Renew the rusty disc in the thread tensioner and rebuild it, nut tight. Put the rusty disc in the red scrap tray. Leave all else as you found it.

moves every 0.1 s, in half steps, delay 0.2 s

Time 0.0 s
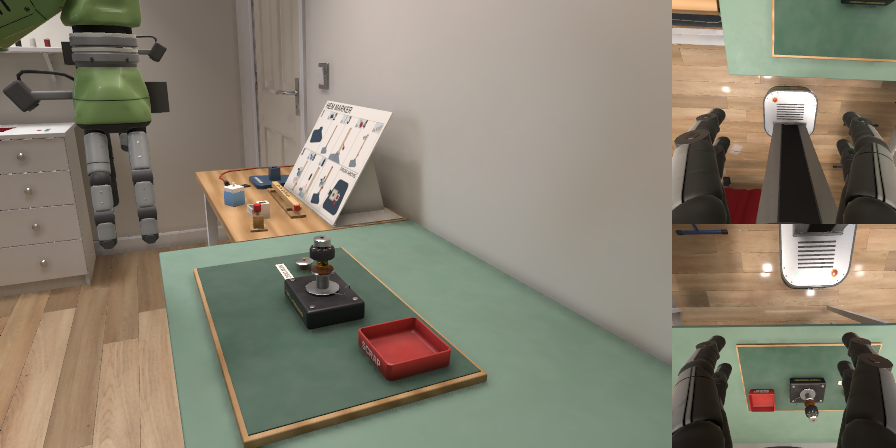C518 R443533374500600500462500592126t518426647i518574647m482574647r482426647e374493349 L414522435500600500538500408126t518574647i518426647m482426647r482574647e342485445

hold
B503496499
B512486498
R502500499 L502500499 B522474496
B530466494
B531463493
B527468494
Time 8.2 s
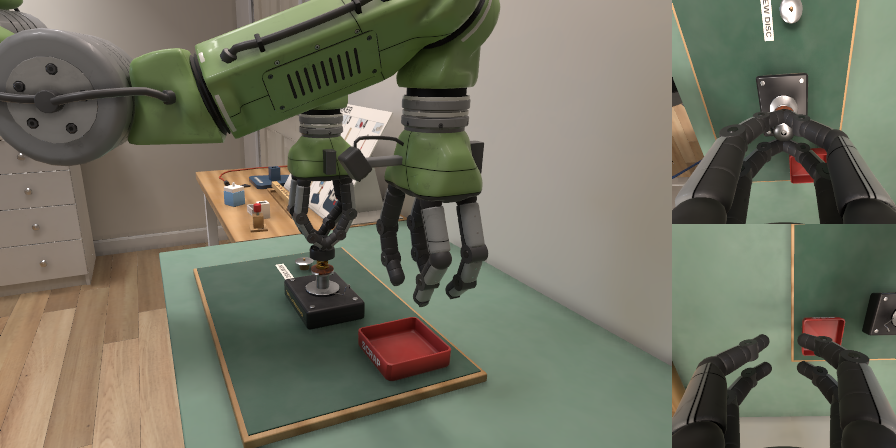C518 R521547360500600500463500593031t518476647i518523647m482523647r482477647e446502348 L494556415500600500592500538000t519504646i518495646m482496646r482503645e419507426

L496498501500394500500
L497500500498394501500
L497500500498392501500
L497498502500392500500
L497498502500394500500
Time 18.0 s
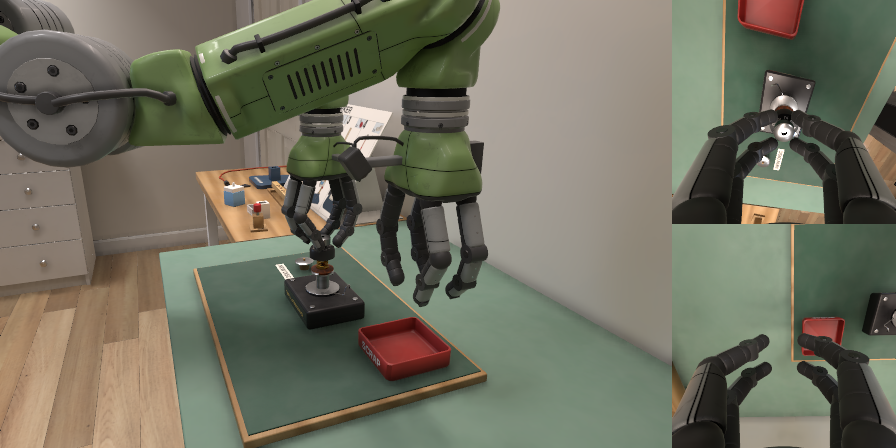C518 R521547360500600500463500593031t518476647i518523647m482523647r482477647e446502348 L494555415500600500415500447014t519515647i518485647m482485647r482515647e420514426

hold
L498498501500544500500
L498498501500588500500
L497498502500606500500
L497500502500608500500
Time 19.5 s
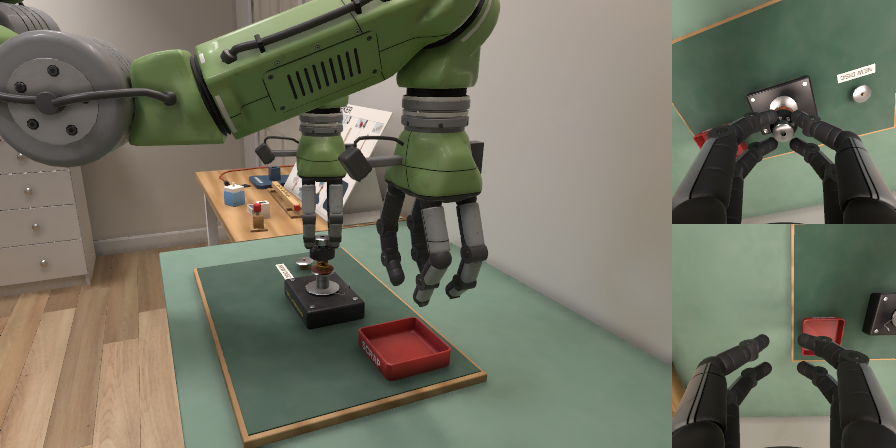C518 R521547360500600500463500593031t518476647i518523647m482523647r482477647e447502348 L494555415499600500504500600014t519515647i518485647m482485647r482515647e419511426

L497498502502608499500
L497498502502608499500
L497498500500608500500
L497500500499608498500
L498498501499608498500
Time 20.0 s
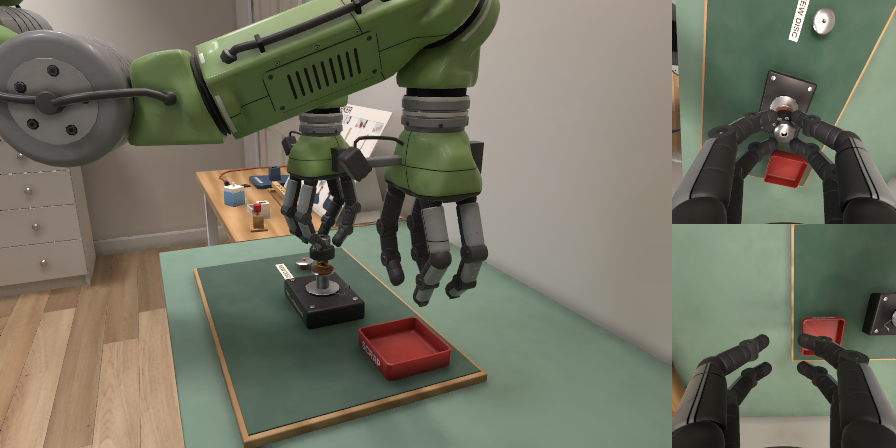C518 R521547360500600500463500593031t518476647i518523647m482523647r482477647e447502348 L494555415500600500586500551014t519515647i518485647m482485647r482515647e419508426

L497500502500608500500
L497498502500608500500
L497498500500608500500
L497498500499608498500
L497500500499608498500
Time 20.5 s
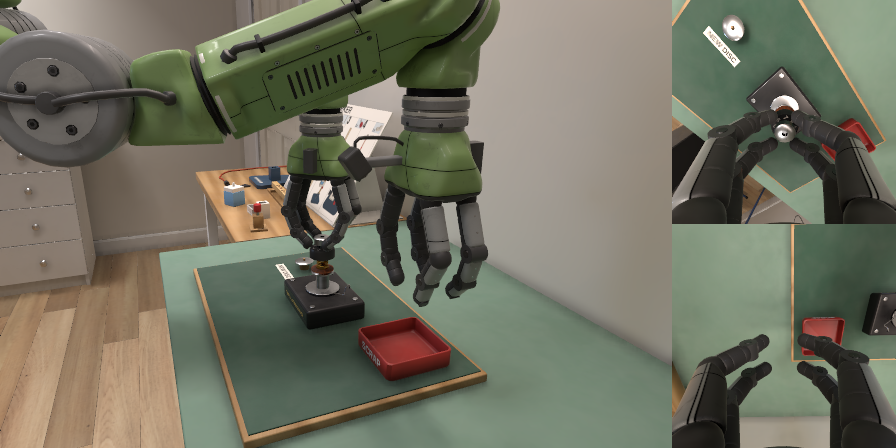C518 R521547360500600500463500593031t518476647i518523647m482523647r482477647e447502348 L494555415500600500590500457014t519515647i518485647m482485647r482515647e418505426

L497498502500608497500
L497498502502608499500
L497500502500610500500
L498498501500606500500t500497500i500503500m500503500r500497500
L497498500500586500500t500495500i500505500m500505500r500495500
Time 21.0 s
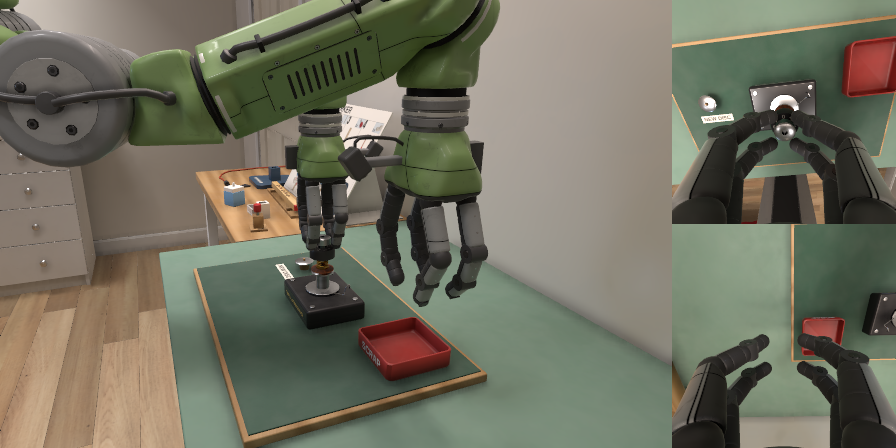C518 R521547360500600500463500593031t518476647i518523647m482523647r482477647e447502348 L494556415500600500514500401014t519515647i518485647m482485647r482515647e418502426

L497498500500562500500t500495500m500505500r500494500
L498498501500534500500t500495500i500505500m500505500r500494500
Lt500495500i500505500m500505500r500494500
L497498502499502498500t500495500i500505500m500505500r500495500
Lt500499499i500501499m500502499r500498499
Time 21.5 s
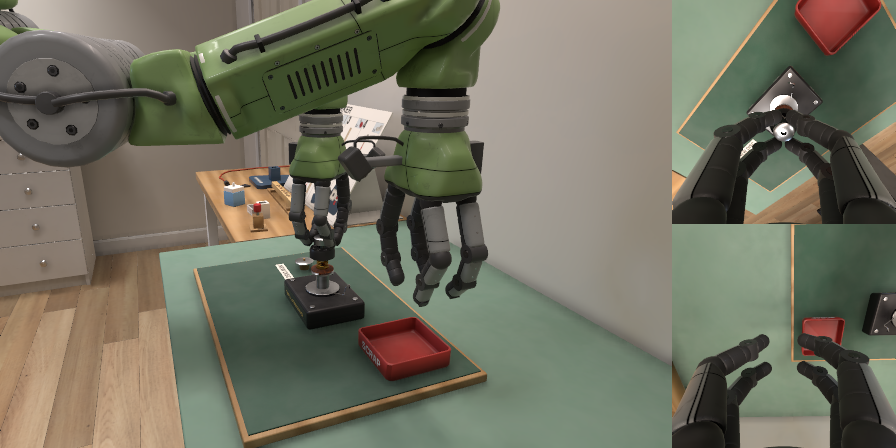C518 R521547360500600500463500593031t518476647i518523647m482523647r482477647e447502348 L494556415500600500457500410002t519509647i518490647m482491647r482508647e418499426

Lt500490495i500514493m500514493r500485492
L497498500500492500500t500485492i500521489m500521489r500478488
L497498500500456500500t500484493i500522489m500522489r500477488
Re503502500 L496498501500416500500t500483491i500525486m500525486r500474485e503502500
L497498502500396500500t500481489i500528483m500529482r500471482
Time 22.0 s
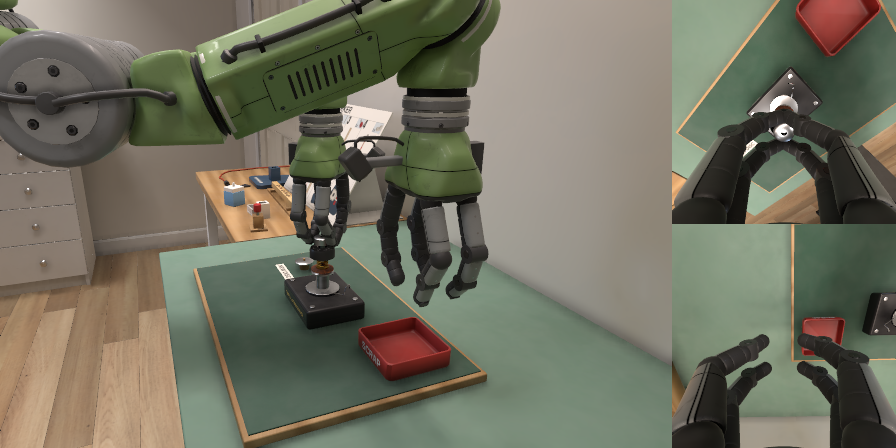C518 R521547360500600500463500593031t518476647i518523647m482523647r482477647e447502348 L494556415500600500462500408000t519505646i518494646m482494646r482505646e417500426

L497498502500392500500t500478487i500532480m500532479r500468479
L497498502500392500500t499476485i500534477m500535476r500465476
L496498501500392500500t499474482i500537473m500538472r500462471
L497498500500392500500
L497498500500390500500
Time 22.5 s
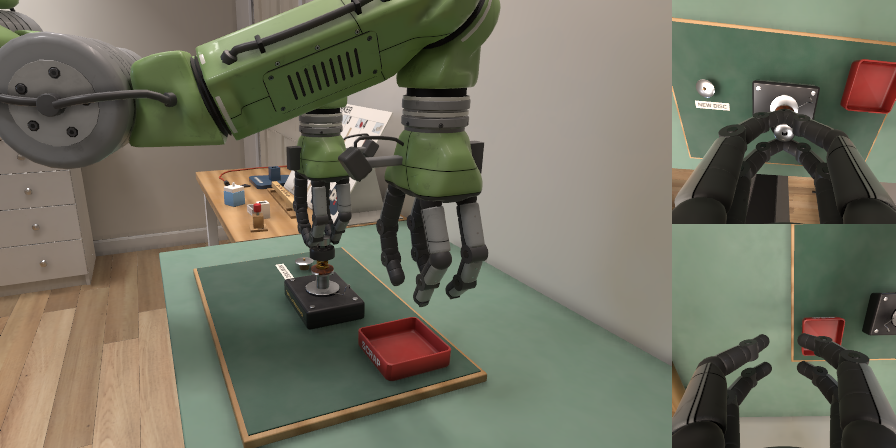C518 R521547360500600500463500593031t518476647i518523647m482523647r482477647e447502348 L494556415500600500552500414000t519504646i518495646m482495646r482504646e418502426

L497498502500392500500t500474483m500536473r500464473
L497498502500392500500
L498498501500392500500
L498498501500392500500
L497498502500392500500
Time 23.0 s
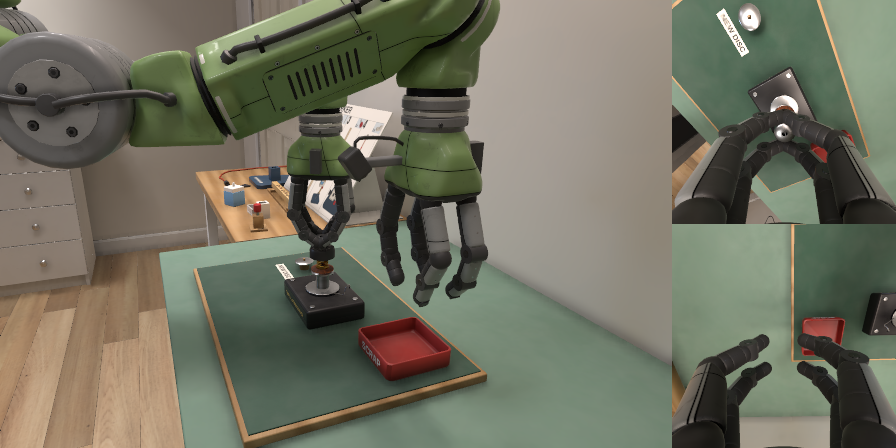C518 R521547360500600500463500593031t518476647i518523647m482523647r482477647e447502348 L494556415500600500600500496000t519504645i518494646m482496645r482503645e418505426

L497498502500392500500
L497500502500392500500
L497498502500390500500
L497498502500392500500
L497500502500392500500
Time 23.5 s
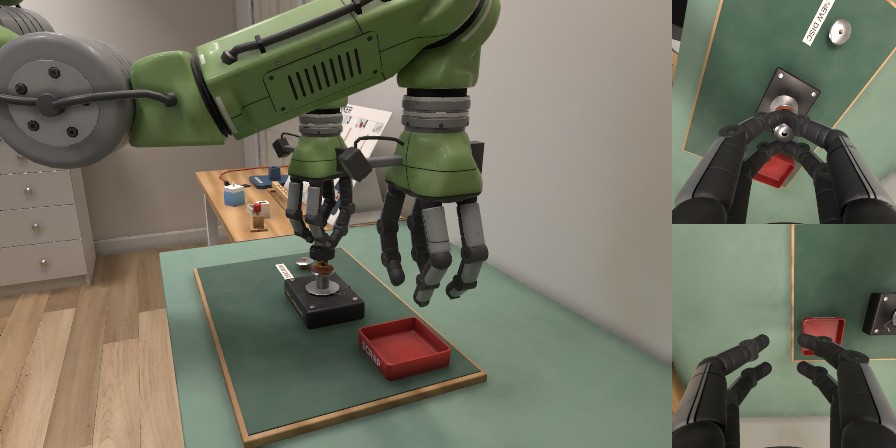C518 R521547360500600500463500593031t518476647i518523647m482523647r482477647e447502348 L494555415500600500559500581000t519504645i518494646m482496645r482503646e419508426

L497500502500392500500
L496498501500392500500
L496498501498392501500
L497500502498392501500r500463472
L496500501500392500500
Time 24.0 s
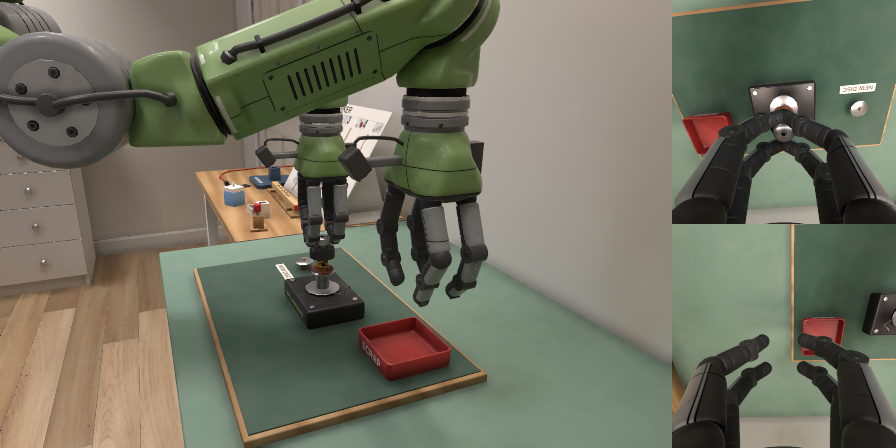C518 R521547360500600500463500593031t518476647i518523647m482523647r482477647e447502348 L494555415500600500465500594000t519504645i518494646m482496645r482503646e419511426

L496498501500392500500
L496498501500392500500
L497500502500392500500
L497500502500390500500
L497498502500394500500t499475483m500537473r500464472
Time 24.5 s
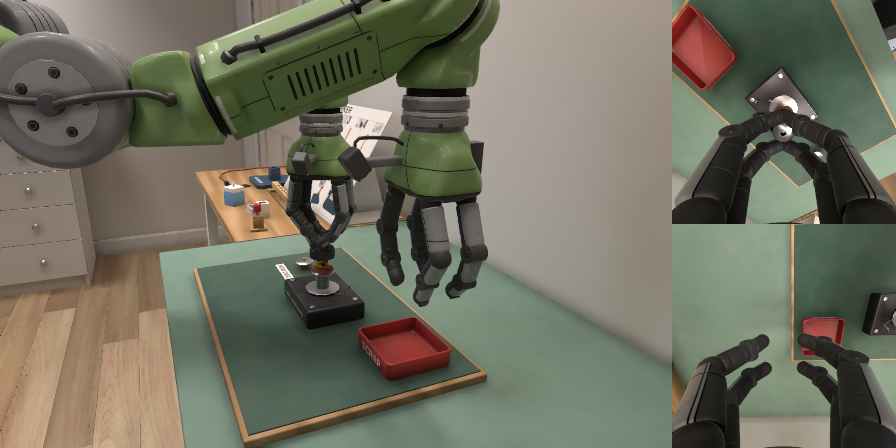C518 R521547360500600500463500593031t518476647i518523647m482523647r482477647e447502348 L494555415500600500403500522000t519504645i518494646m482495646r482503646e420513426

L497498502500414500500t499482489i500528483m500528482r500473482
L498498501500438500500t500498497i500508495m500508495r500493495
L497498502500466500500t500510501i500493500m500492500r500509500
Lt500510501i500490501m500491501r500510501
L496498501499498498500
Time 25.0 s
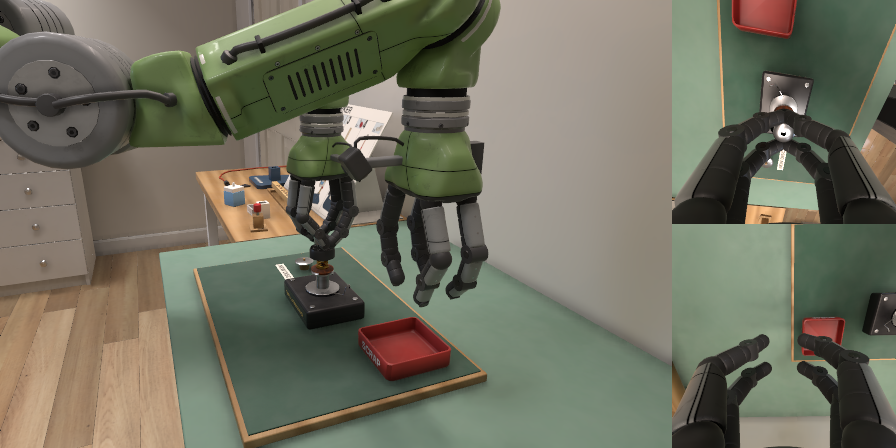C518 R521547360500600500463500593031t518476647i518523647m482523647r482477647e447502348 L494556415500600500414500449000t519506645i518495645m482494646r482505646e420514426

Li500493502
Li500498501m500498500r500502500
L498498501500508500500
L498498501502544499500
L498498501502584499500
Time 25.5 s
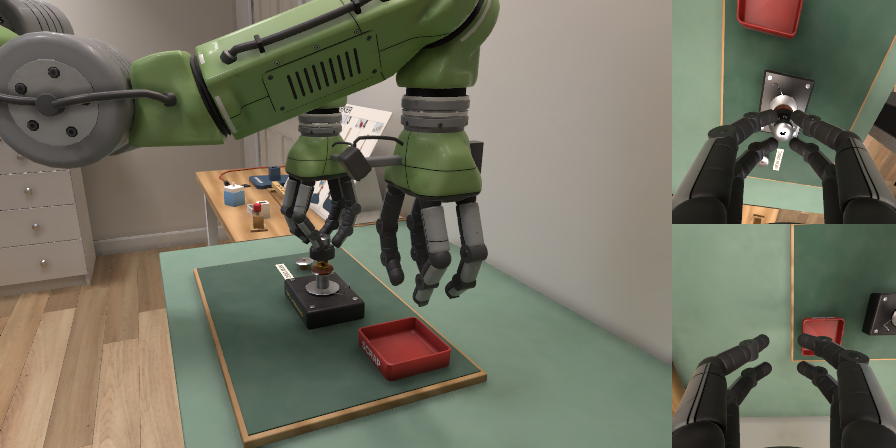C518 R521547360500600500463500593031t518476647i518523647m482523647r482477647e447502348 L494556415500600499414500448014t519515647i518485647m482485646r482515647e420514426

L498500501500604500500
L496500501500608500500
L496498501500608500500
L497498500500608500500
L498498501500608500500
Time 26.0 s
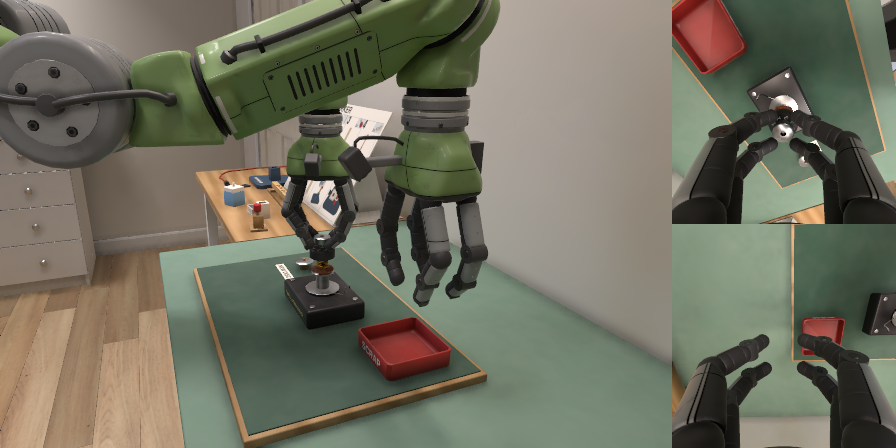C518 R521547360500600500463500593031t518476647i518523647m482523647r482477647e447502348 L494556415500600500403500523014t519515647i518485647m482485646r482515647e420513426

L498498501500608500500
L497498502500608500500
L496498501500608500500
L497498500499608498500
L497500500500608500500
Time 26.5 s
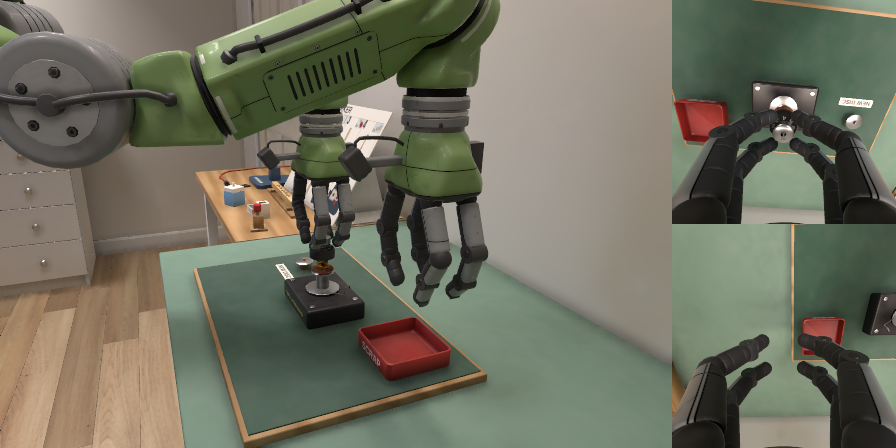C518 R521547360500600500463500593031t518476647i518523647m482523647r482477647e447502348 L494556415500600500466500594014t519515647i518485647m482485646r482515647e420512426

L497498502500608500500
L498498501500608500500
L498498501499608498500
L498498501499610498500
L496498501500608500500
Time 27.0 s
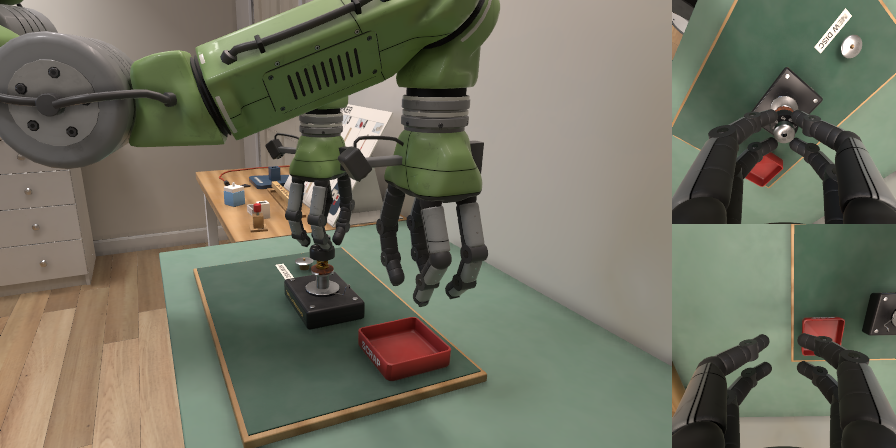C518 R521547360500600500463500593031t518476647i518523647m482523647r482477647e447502348 L494556415500600500559500581014t519515647i518485647m482485646r482515647e419509426

L497500502502608499500
L498498501500608497500
L497498500499608498500
L496498501500608500500
L497498502500608500500
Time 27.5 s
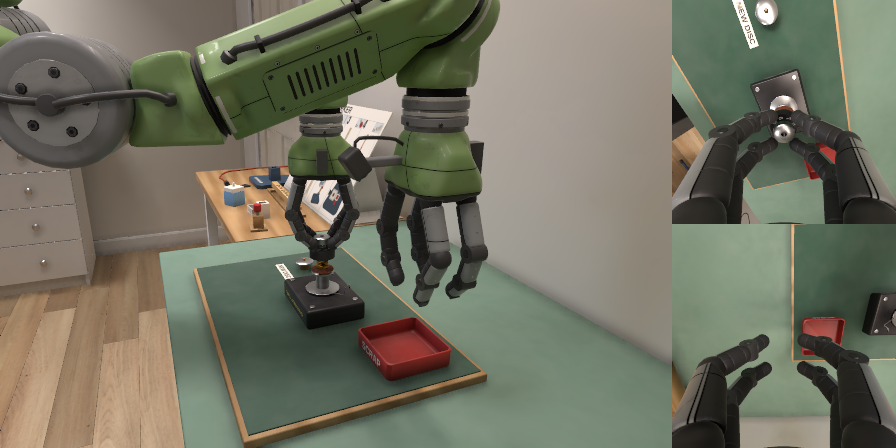C518 R521547360500600500463500593031t518476647i518523647m482523647r482477647e447502348 L494555415500600500600500495014t519515647i518485647m482485646r482515647e418507426

L498498501500608500500
L498498501499608498500
L497498500499608498500
L496498501500608500500
L497500502502608499500
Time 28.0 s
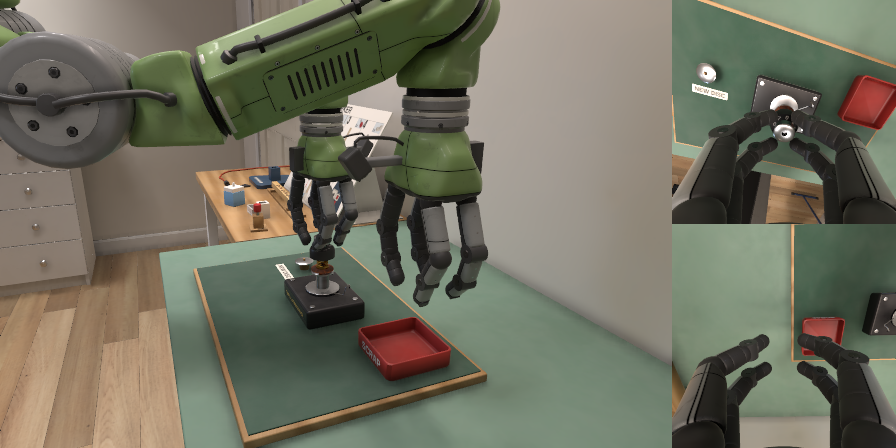C518 R521547360500600500463500593031t518476647i518523647m482523647r482477647e447502348 L494555415500600499543499410014t519515647i518485647m482485646r482515647e418503426

L497500502499606498500t500497500i500504500m500502500r500497500
L497498500499588498500t500495500i500506500m500505500r500495500
L498496501500564500500t500495500i500506499r500495500
L498498501500534500500t500495500i500506499m500505500r500495500
Lt500495500i500506500m500505500r500495500
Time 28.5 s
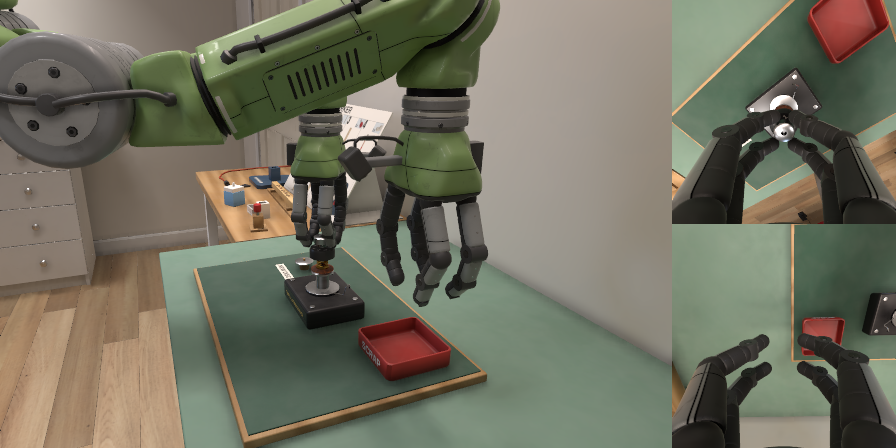C518 R521547360500600500463500593031t518476647i518523647m482523647r482477647e447502348 L494556415500600500466500406007t519511647i518489647m482488647r482512647e417500427

L496500501t500495500m500505500r500495500
Lt500499500i500501500m500501500r500498500
L496500501500492500500t500491496i500513494m500512495r500487494
L497500502500456500500t500486493i500521489m500520490r500480490
L497498502500418500500t500485493i500521489m500520490r500480490
